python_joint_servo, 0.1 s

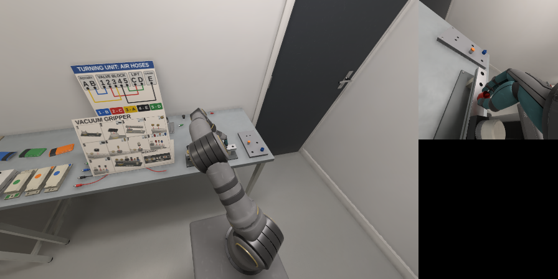R joints -33 45 -35 78 -9 81 119, 503 -25 942, -1 -2 -100, -41 -91 2, 13, tips 13 26 105, 18 52 106, 3 51 105. Torso joints 545. Base. Camera 18 142 1518, 68 -15 -72, -21 -98 0
arm.servo_j([-0.573, 0.788, -0.620, 1.363, -0.162, 1.421, 2.080])
arm.gripper.move(0.013)
arm.move_thumb(0.013, 0.026, 0.105)
arm.move_index(0.018, 0.052, 0.106)
arm.move_middle(0.003, 0.051, 0.105)
torso.move(0.545)
base.move(0.000, 0.000, 0.000)

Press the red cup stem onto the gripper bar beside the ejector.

arm.servo_j([-0.573, 0.789, -0.619, 1.366, -0.162, 1.418, 2.081])
arm.gripper.move(0.000)
arm.move_thumb(0.014, 0.037, 0.102)
arm.move_index(0.017, 0.045, 0.103)
arm.move_middle(0.004, 0.047, 0.103)
